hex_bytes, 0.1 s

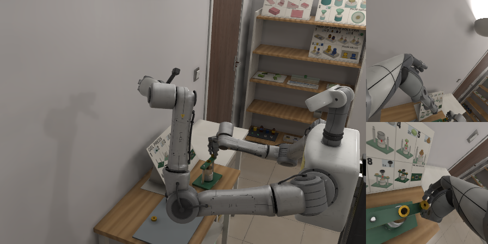R 204 1098 1825, 1 100 0, -29 0 96, 25, tips 15 29 134, 27 71 135, 6 71 135, -11 45 61. L -61 484 1257, 39 45 80, 85 16 -50, 104, tips 9 10 133, 25 -112 135, 7 -113 135, -11 -113 131. Base. Camera 1252, 1 44 90, 100 -3 0

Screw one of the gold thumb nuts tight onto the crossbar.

8078088087FC7FC569B3D80C81180C80080080080080080080080180D7FE7FB802800800800000800800800800800800800800800800800800800800800
